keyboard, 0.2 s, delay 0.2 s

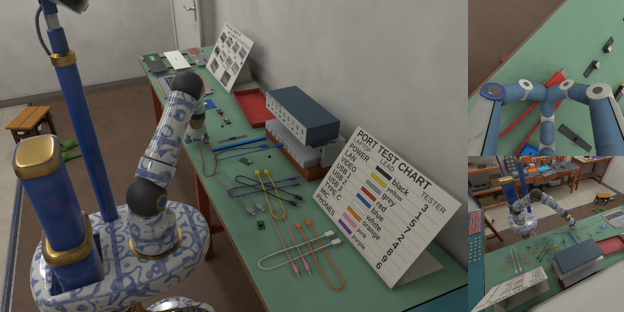R -192 894 1419, -11 84 54, 77 -27 58, 0, tips 0 -7 133, 6 4 131, -7 7 134. Base. Camera 1722, -2 57 82, 100 3 0

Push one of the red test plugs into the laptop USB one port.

> r2 z5
